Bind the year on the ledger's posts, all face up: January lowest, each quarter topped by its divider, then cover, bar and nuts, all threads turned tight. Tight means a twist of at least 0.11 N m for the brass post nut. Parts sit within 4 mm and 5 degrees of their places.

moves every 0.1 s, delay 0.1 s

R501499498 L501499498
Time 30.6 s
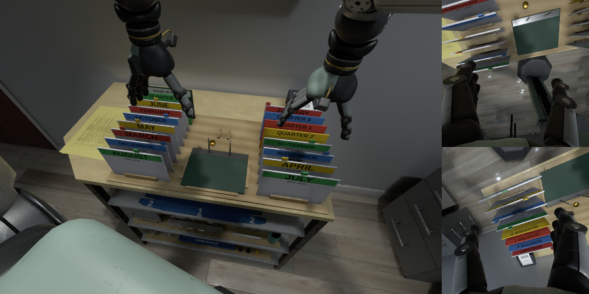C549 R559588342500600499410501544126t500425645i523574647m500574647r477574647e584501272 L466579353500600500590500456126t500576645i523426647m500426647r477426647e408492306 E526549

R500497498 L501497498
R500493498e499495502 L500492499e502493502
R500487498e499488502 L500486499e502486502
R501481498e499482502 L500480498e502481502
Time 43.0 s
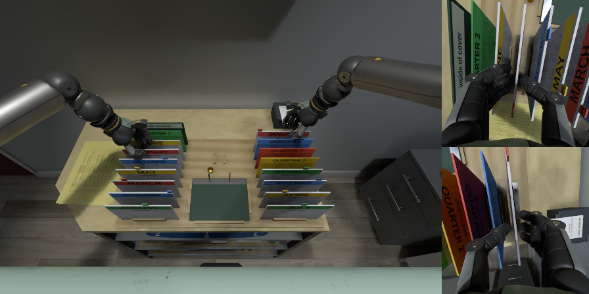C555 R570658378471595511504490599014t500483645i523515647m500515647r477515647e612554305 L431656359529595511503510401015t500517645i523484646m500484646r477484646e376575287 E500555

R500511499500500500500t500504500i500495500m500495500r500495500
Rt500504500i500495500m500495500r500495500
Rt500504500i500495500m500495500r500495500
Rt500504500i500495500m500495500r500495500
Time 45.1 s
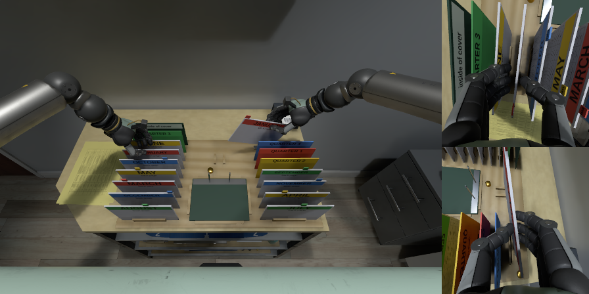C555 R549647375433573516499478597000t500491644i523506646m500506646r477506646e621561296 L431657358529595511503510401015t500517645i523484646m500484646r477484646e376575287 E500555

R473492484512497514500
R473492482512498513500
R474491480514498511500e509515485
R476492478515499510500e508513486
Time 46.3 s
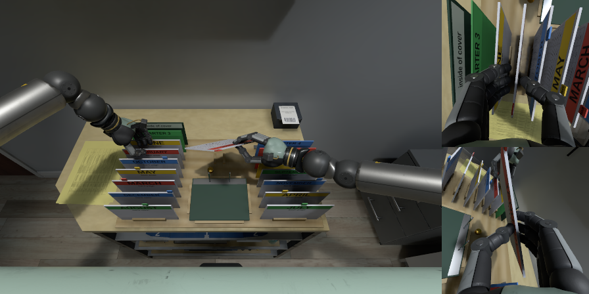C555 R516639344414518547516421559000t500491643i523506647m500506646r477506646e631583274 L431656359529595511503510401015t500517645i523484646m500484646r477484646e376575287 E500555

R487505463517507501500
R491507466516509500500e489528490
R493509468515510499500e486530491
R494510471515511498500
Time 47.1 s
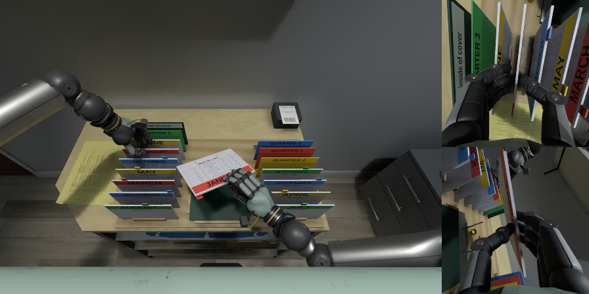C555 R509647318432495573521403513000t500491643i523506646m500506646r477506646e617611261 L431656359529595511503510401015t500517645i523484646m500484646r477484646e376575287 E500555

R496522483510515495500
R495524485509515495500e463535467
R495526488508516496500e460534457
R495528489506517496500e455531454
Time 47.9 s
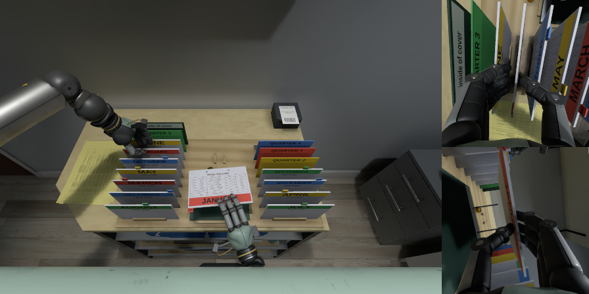C555 R506666310466484593509401486000t500491643i523506646m500506646r477506646e588633235 L431656359529595511503510401015t500517645i523484646m500484646r477484646e376575288 E500555

R501502498501504500500e488502491
Re495501496
hold
hold
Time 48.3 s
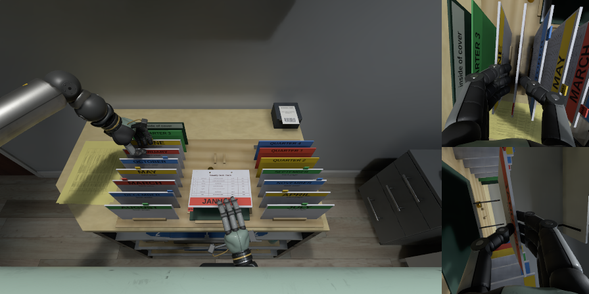C555 R506668309473482595507402484000t500491643i523506646m500506646r477506646e582635229 L432656359529595511503510401015t500517645i523484646m500484646r477484646e376575288 E500555

hold
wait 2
R501499500
hold
hold
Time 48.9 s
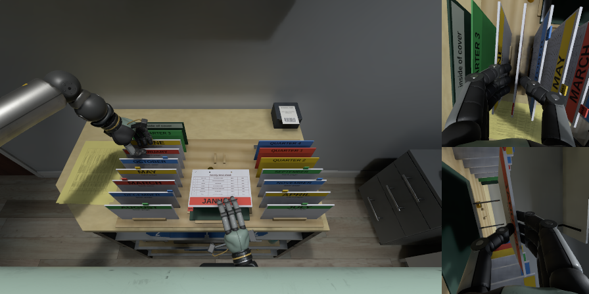C555 R506668309472483595507402484000t500491643i523506646m500506646r477506646e582635230 L431656359529595511503510401015t500517645i523484646m500484646r477484646e376575288 E500555

hold
R501501501502500501500t500527483m500482490r500482490
R500504503503499501500e492502497
R499505503503499501500e491502495
R500505502502499502500e490502495
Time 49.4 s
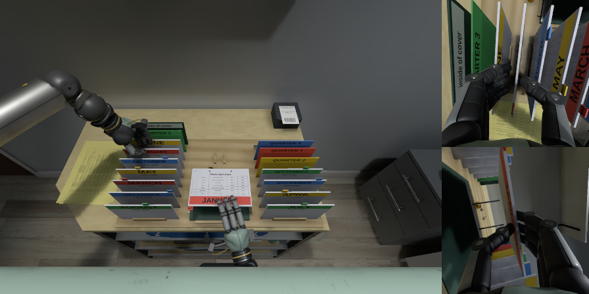C555 R506669310472480594508402482000t500491643i523506646m500506646r477506646e580635229 L431656359529595511503510401015t500517645i523484646m500484646r477484646e376575288 E500555

R501504501e492501495
R501505500501500501500e493501495
R501507499e492501495
R501509499500500500500e491501495
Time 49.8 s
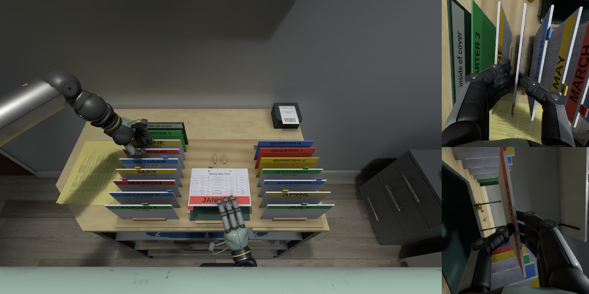C555 R505671311472478593510403480000t500491643i523506646m500506646r477506646e577636227 L431656359529595511503510401015t500517645i523484646m500484646r477484646e376575288 E500555

R501506499
hold
hold
R501501500494500498500t500521488i500486493m500486493r500486493 L501513500t500499500i500501500m500501500r500501500
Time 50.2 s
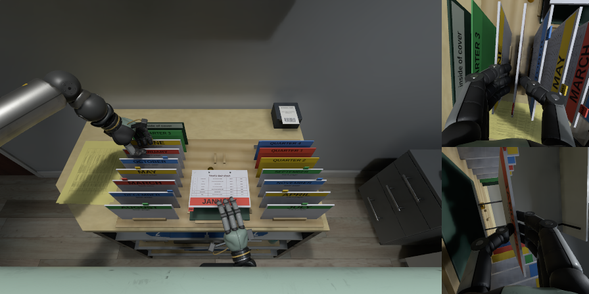C555 R505674311472478593510403480000t500491643i523506646m500506646r477506646e574636225 L432656359529595511503510401015t500517645i523484646m500484646r477484646e377575288 E500555

R501504500487500495500t500508497i500495498m500495498r500495498 L501524500t500496500i500505500m500505500r500505500
R501506500484500494500t500499500i500501500m500501500r500501500 L501518499
R501507501484500495500 L501504500t500496500i500505500m500505500r500505500
R501509502484500495500t500500499i500501500m500501500r500501500 Lt500496500i500505500m500505500r500505500
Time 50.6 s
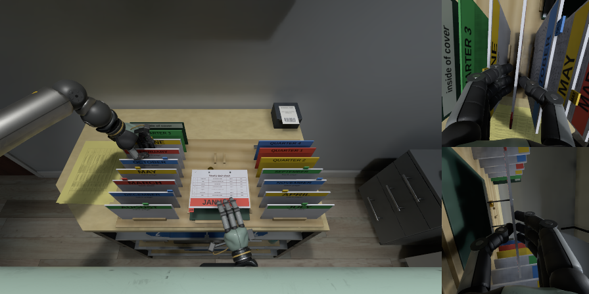C555 R505676311471494596504400495000t500489644i523506646m500506646r477507647e582634225 L432663359529595510502510401010t500515645i523488647m500488647r477488647e378578288 E500555

R500509502484500494500t500500499i500501500m500501500 Lt500496500i500505500m500505500r500505500
R500509503484500494500t500499499i500503500m500503500r500502499 Lt500496500i500505500m500505500r500505500
R500510503485500495500t500494499i500509500m500509499r500508499 Lt500500501i500502500m500502500r500502500
R500508503485500495500t500493500m500509500r500509500 Lt500489494i500505497m500505497r500505497
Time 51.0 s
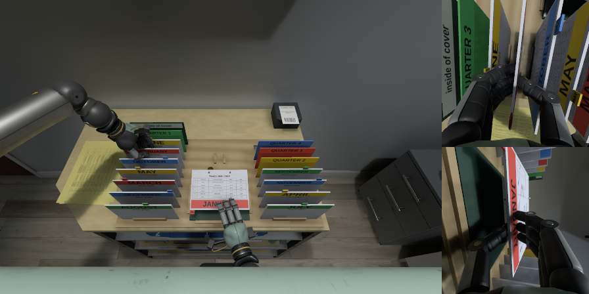C555 R505681312472520594496402519004t500486644i523508646m500508647r477509647e588633226 L431663359529595511502510401001t500512645i523493647m500493647r477493647e378578288 E500555

R500506502484500494500t500493500m500506500r500508500e506499508 Lt500477487i500511494m500511494r500511494
R499505502484500494500t500495501r500503501 Lt500469479i500516491m500516491r500516491
R499505500485500495500t500497501r500500501 L501498499t500471481
R500503494490500497500t500498501r500499500 L501494499i500516492m500516492
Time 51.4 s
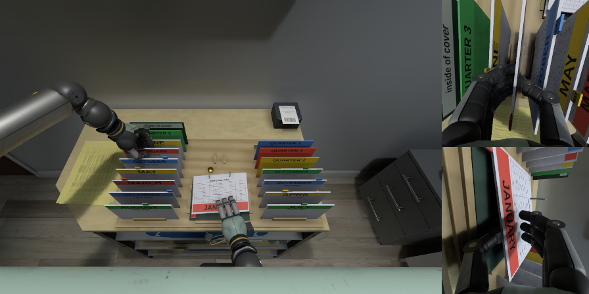C555 R505685313475544586488410542019t500479644i523515646m500516646r477518646e590632228 L431663359529595511502510401000t500509644i523494646m500494646r477494646e378578288 E500555

R501500488 L501488499
R501498482 L501482499
R501495481500500501500t500501500 L503477498
R504487487499497504500 L511475496503502496500
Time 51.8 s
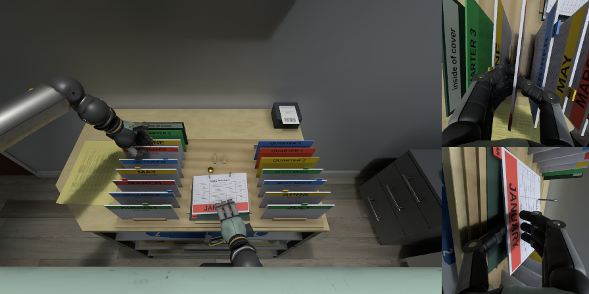C555 R505686309476552582485414550021t500477645i523516646m500516646r477517646e591632226 L431659359529595511503510401000t500509643i523494646m500494646r477494646e377576288 E500555

R508478497498493508500t500503500 L520475495507504492500
R511471507497491510500t500504500e546479520 L527479492510505489500
R513467514495490511500t500504500 L532483490513505488500
R515463520493489512500 L534488486514505489500e486500476
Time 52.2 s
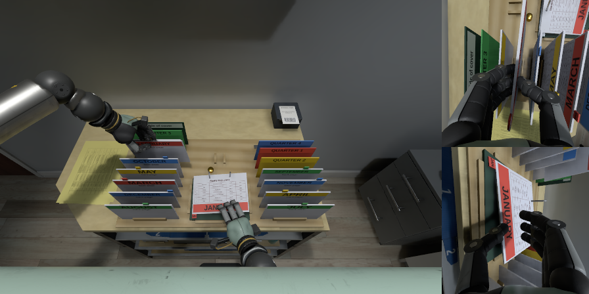C555 R507677307464551578489415551019t500479645i523516646m500516646r477517646e604626228 L439649358539590518499520402000t500509643i523494646m500494646r477494646e373575283 E500555

R517462525491490511500 L535489485515506490500
R520465530489492509500 L535492483515506490500
R522468533488494507500 L535495482516505491500
R526473534487496504500 L533498482516504492500
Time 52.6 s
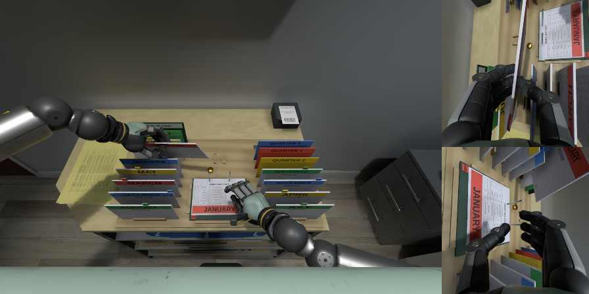C555 R513662318446554565495421561017t500482645i523516646m500516646r477517646e624609243 L454645352555578532496540409000t500509643i523494646m500494646r477494646e367576273 E500555

R531477534486498501500 L532500481517503492500
R535480534485500499500 L531501481518502493500
R536482532485501498500 L530501480518502494500
R538485530485503496500 L529503480518501494500
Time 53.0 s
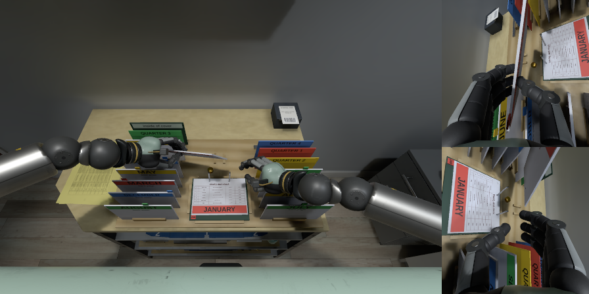C555 R528651334443566549494437577016t500482645i523516646m500516646r477517646e634590259 L470644343565559548498565424000t500509643i523494646m500494646r477494646e365582263 E500555

R540489527484504495500 L528504481518500495500
R541492525484505494500e498483525 L527505481518498496500
R540495524485505494500 L524507482518497496500
R539498522485505493500 L521510481519496497500e518536487
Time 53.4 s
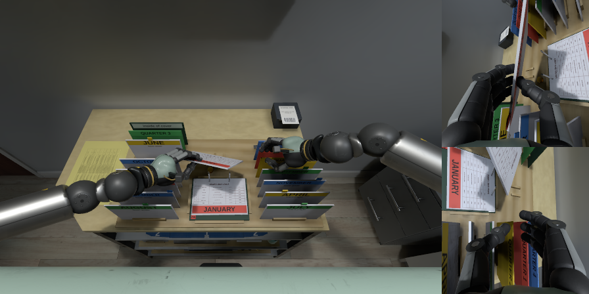C555 R544647344450578538496454589016t500482645i523516646m500516646r477517646e634584266 L481646336568543560502580441000t500509643i523494646m500494646r477494646e368591258 E500555

R538500520485506492500 L519512481519494498500e523538486
R536502517486506492500 L516514481518492499500
R534503515486506492500 L513515479517491500500
R526504510487505492500e485491529 L511516478516491500500
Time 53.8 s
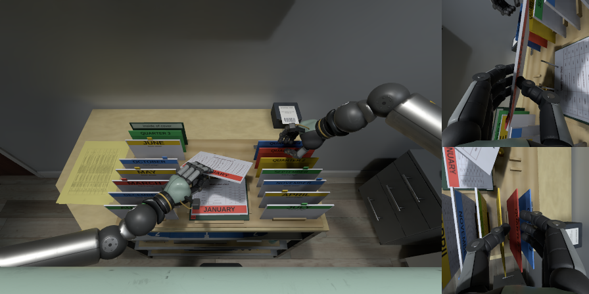C555 R561648353461589523500475597016t500482645i523516646m500516646r477517646e631580276 L489651328564522574508593464000t500509643i523494646m500494646r477494646e377607251 E500555

R516506507490503493500e487488525 L509516479516490500500
R507512503495502496500e492492515 L506517480515488501500
R502517500e496498507 L504517480514488502500
R500513498500500499500e498500503 L504518479514487502500
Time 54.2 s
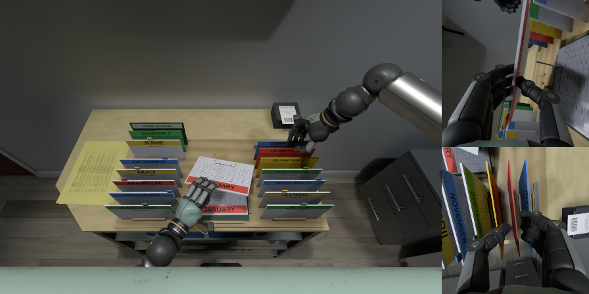C555 R570653357471595511504490599016t500482645i523516646m500516646r477517646e626576286 L493659319549502587511599491000t500509643i523494646m500494646r477494646e396625238 E500555

L503518481513487501500
L503515485510489501500
L502512489508492501500
L501509493506494501500
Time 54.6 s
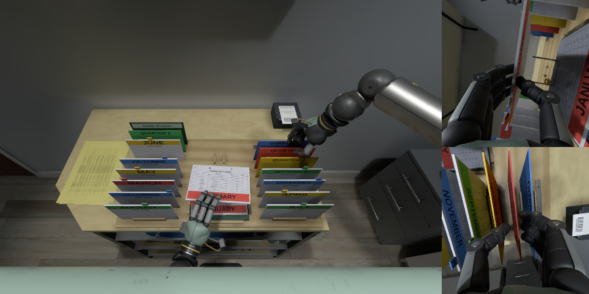C555 R570655357471595511504490599016t500482645i523516646m500516646r477517646e625576286 L494666312535488593509599509000t500509643i523494646m500494646r477494646e409631231 E500555

L500506497504496500500
L499503498502497500500e511503493
Le504501495
L499499499
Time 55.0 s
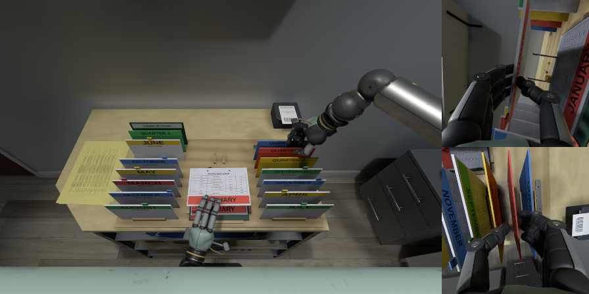C555 R570655357471595511504490599016t500482645i523516646m500516646r477517646e625576286 L495668310529483594507598516000t500509643i523494646m500494646r477494646e418634226 E500555

Lt500473483i500517491r500516492
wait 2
R498499499
R497499499 L498499500
hold
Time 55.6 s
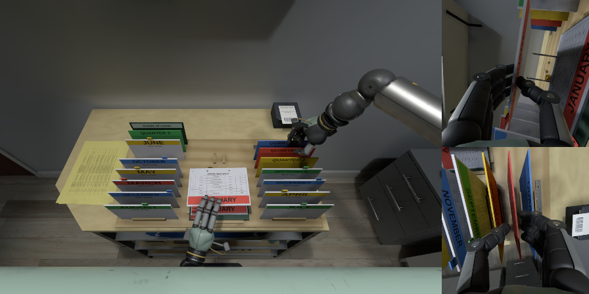C555 R570655357471595511504490599016t500482645i523516646m500516646r477517646e625576286 L495668311529483594507598516000t500509643i523494646m500494646r477494646e418634226 E500555

hold
hold
L500504500502501500500
L501508502503502500500
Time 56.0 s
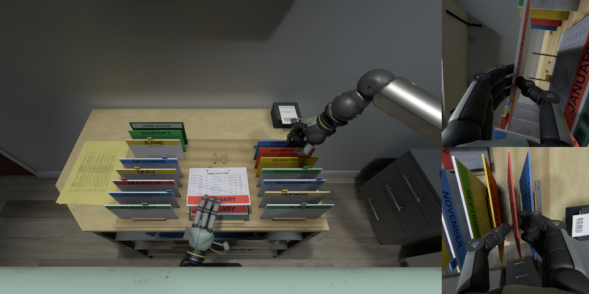C555 R569655357471595511504490599016t500482645i523516646m500516646r477517646e625576286 L494668311529483594507598516000t500509643i523494646m500494646r477494646e418634226 E500555

L500508502
L500507500501501500500
L499508499
L499509499
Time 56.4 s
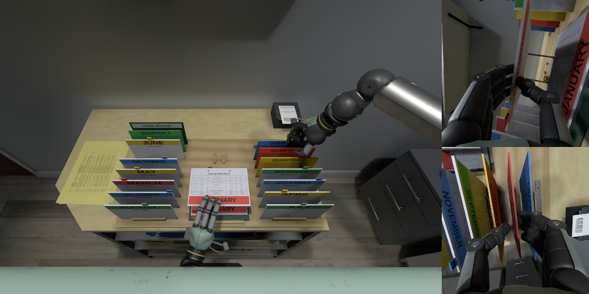C555 R569655357471595511504490599016t500482645i523516646m500516646r477517646e625576286 L495672312531480593507598518000t500509643i523494646m500494646r477494646e421635227 E500555

L499506499
hold
hold
hold
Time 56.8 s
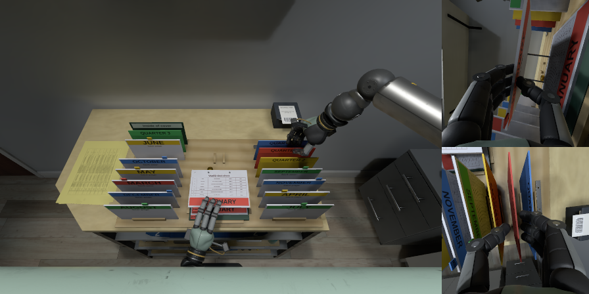C555 R569655357471595511504490599016t500482645i523516646m500516646r477517646e625576286 L495675312531480593507598519000t500509643i523494646m500494646r477494646e423635227 E500555

L499501500494499502500t500486493i500509496m500509496r500508496
L499504500487499504500t500499500i500501500m500501500r500501500
L499505500484500505500t500501500i500499500m500499500r500499500
L499506501484500505500
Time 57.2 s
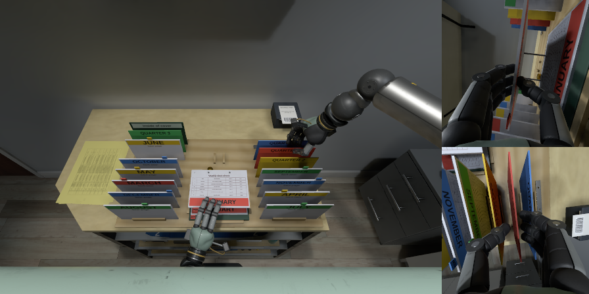C555 R569655357471595511504490599016t500482645i523516646m500516646r477517646e625576287 L495676312531490595504599509000t500510644i523494646m500493646r477493646e419634227 E500555

L500507502485500505500t500500499i500499500m500499500r500499500
L500508503485500505500t500500499i500498500m500499500
L500510503485500505500t500504500i500494500m500495500r500496500
L500511502484500505500t500507500i500492500m500491500r500492500e492497507
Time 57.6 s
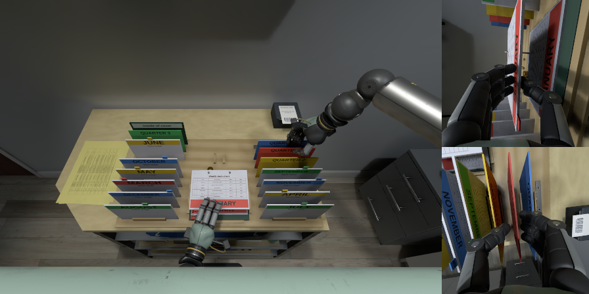C555 R569655357471595511504490599016t500482645i523516646m500516646r477517646e625576287 L495680312530515594496599486003t500512644i523492646m500492646r477491646e411632227 E500555

L501509502484500505500t500508500r500491499e493498508
L500507502485500504500t500507500m500496500r500495500e495498507
R499499498 L500506502485500504500t500505501r500499501
L500505501486500505500
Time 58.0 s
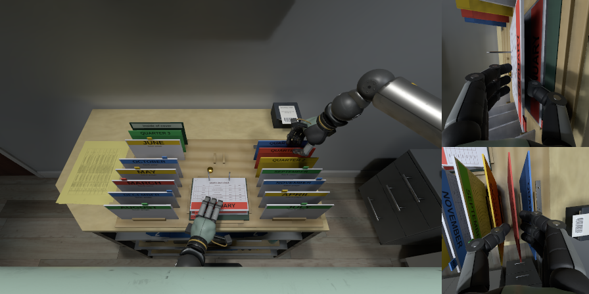C555 R569655357471595511504490599016t500482645i523516646m500516646r477517646e625576286 L495685313528538588489592463019t500520644i523485646m500484646r477483646e408631230 E500555

L500503495491500503500
L499501488
L499499482
L498496480499500500500t500502501
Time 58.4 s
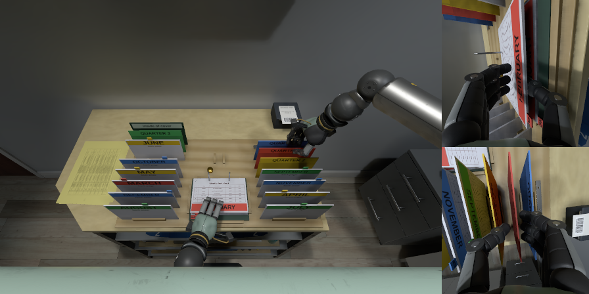C555 R569655357471595511504490599016t500482645i523516646m500516646r477517646e625576286 L496687312526551582485586451019t500521644i523484646m500484646r477484647e408631229 E500555

L495487489496502497500t500501501
L490477502493504493500
L483470514490506490500t500497500
L477464522488506489500t500496500e444465534
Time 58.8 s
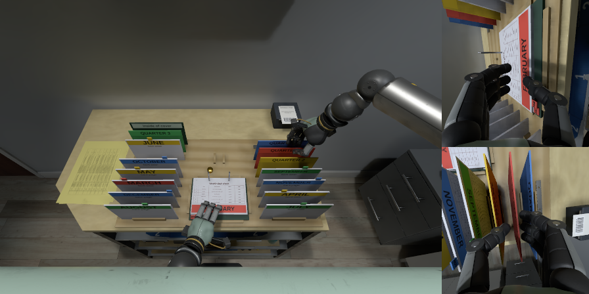C555 R569655357471595511504490599016t500482645i523516646m500516646r477517646e625576287 L493682308531555578487583446021t500522645i523484646m500484646r477484647e400627229 E500555

L474459524487505490500
L472457522487504492500
L470459518487503494500
L466460516487501495500
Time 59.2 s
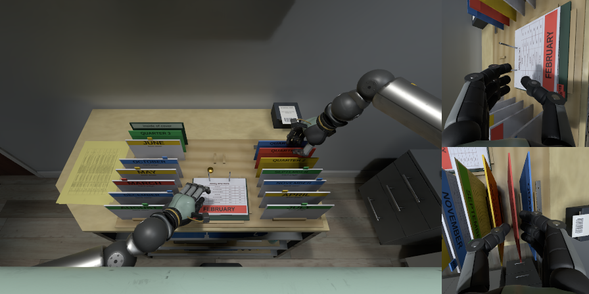C555 R569655357471595511504490599016t500482645i523516646m500516646r477517646e626576286 L484665317544563564494573432017t500519645i523484646m500484646r477484647e378610243 E500555

L461465514486500497500
L456470512484499500500
L451479510482498502500
L450488508482497504500
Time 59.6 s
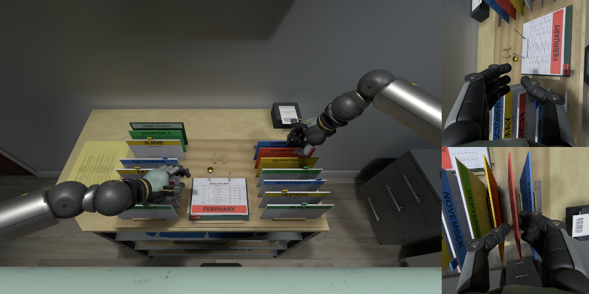C555 R569655357471595511504490599016t500482645i523516646m500516646r477517646e626576286 L465649324546575548496556417017t500518645i523484646m500484646r477484647e362581255 E500555

L451495506482496505500
L453499505481495506500
L455503503481495506500
L460505503483496506500
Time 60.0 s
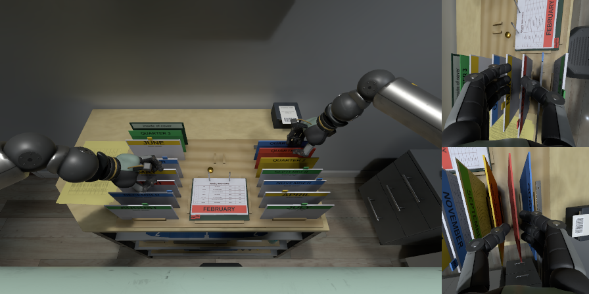C555 R569655357471595511504490599016t500482645i523516646m500516646r477517646e626576286 L446647326538587531498535406017t500518645i523484646m500484646r477484647e361574257 E500555

L469506502485497505500
L479508500487497504500
L490514499492498503500
L498519499
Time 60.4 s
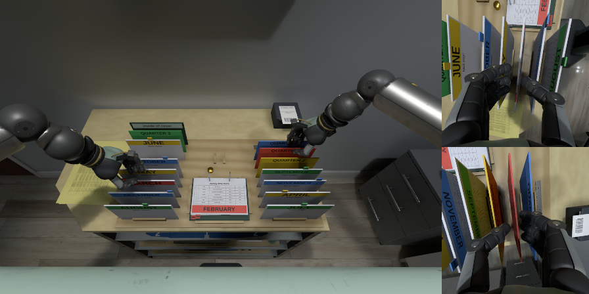C555 R570655357471595511504490599016t500482645i523516646m500516646r477517646e626576286 L431651327531594512502512401017t500518645i523484646m500484646r477484647e363575262 E500555

L500513498
L500504499
hold
hold
